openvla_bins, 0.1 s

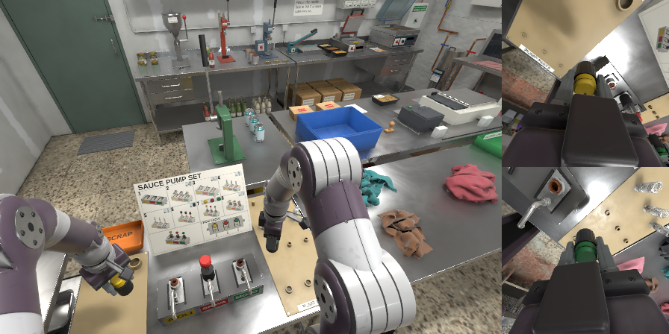R 70 235 755, 0 77 64, 22 -62 75, 41. L -366 324 655, 0 75 66, 58 -53 61, 41. Base. Camera 1698, 0 -76 -65

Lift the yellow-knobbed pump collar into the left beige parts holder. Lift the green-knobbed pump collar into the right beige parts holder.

136 129 131 128 159 153 96 120 137 132 128 155 151 95 128 128 128
